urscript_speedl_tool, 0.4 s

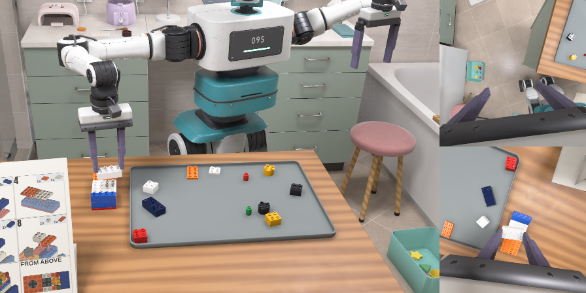R -261 737 1228, 0 100 0, -94 0 -34, 57. L 501 541 1601, 0 100 0, -87 0 -49, 128. Base. Camera 838, 2 48 88, 100 -5 0

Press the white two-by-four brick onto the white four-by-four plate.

speedl(in_tool([0.021, 0.037, 0.028, 0.00, 0.01, 0.40]), a=5) # right
rq_move(162) # right
speedl(in_tool([0.000, 0.000, 0.000, 0.00, 0.00, 0.00]), a=5) # left
rq_move(0) # left
set_base([0.000, 0.000, 0.000])
